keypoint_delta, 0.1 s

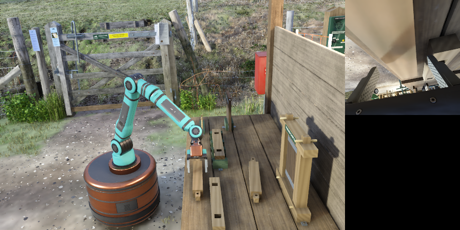R 67 947 1448, -5 74 -67, 100 0 -8, 88. Base. Camera 1011, -3 38 93, 100 8 0

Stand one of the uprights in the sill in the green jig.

R499529492500500500500499500 B500500500
